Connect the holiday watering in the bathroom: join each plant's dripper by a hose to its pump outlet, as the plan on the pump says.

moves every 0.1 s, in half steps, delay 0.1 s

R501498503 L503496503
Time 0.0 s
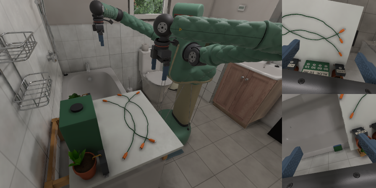C535 R431569508500600500534500406110e447534633 L524576405500600500534500406110e648526379

B503503502
B510512506
R502498501 B518523512
B525531516
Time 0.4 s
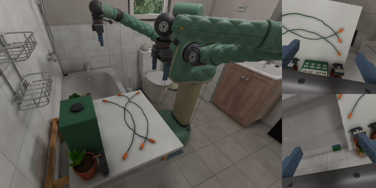C535 R430569504500600500535500406110e446534629 L525574402500600499535500406110e649527377

B528535518
B527534518
L505496504 B521527514
B514517510
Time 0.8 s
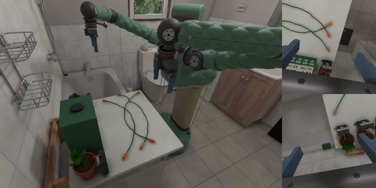C535 R427570476500600501539501408110e438534605 L527577378500600501539501408110e652527363

hold
hold
hold
hold
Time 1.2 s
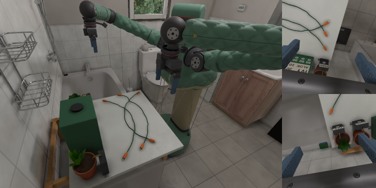C535 R428569474500600500540500408110e435534600 L529574378500600500540500408110e654526359

hold
R499502487
hold
hold
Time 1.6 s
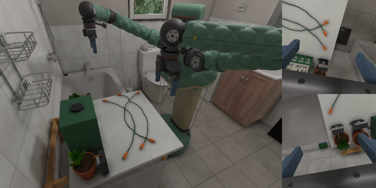C535 R427570471500600501540501408110e435534597 L528576375500600501540501408110e654527358

hold
hold
hold
hold
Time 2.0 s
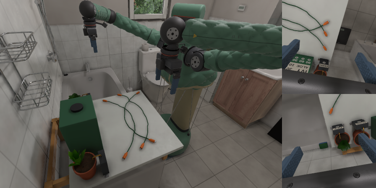C535 R428569473500600500540500408110e435534598 L528575377500600500540500408110e654526359

L500500496499500502500
L496498494496502505500
L493496490492504508500e496494500
L489494486491504511500e497494501
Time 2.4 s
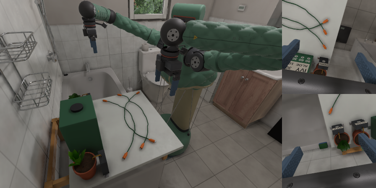C535 R427569472500600500540500408110e435534597 L527576375498600499539499408110e654527358

L485494480489506515500e499496502
L481494474486508518500e502502501
L479492469483508519500e504502500
L477490463480510520500e504504500
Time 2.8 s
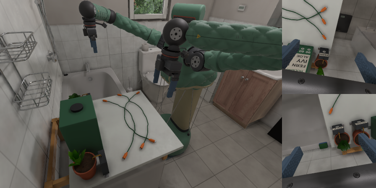C535 R427569472500600500540500408110e435534597 L524575370487599491535496407110e656528359

L474484460477512523500e506504501
L472480459473514525500e509508500
L468474458471518526500e511508500
L468470458470520528500e511510500
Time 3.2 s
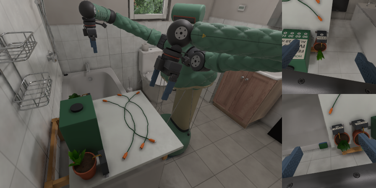C535 R427569472500600500540500408110e435534597 L518573361470592477528485405110e659530359

L467464457466520528500e512514499
L465454456461522529500e512514499
L465450460459524528500e512516499
L465442465455528528500e514520498
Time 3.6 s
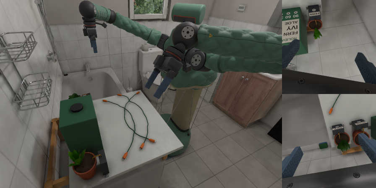C535 R428569472500600500540500408110e435534597 L510566351449577462518467407110e664534360

L465438469450530528500e513526495
L466436478447532527500e514530493
L466438487445536526500e510536491
L467438496441538524500e507538490
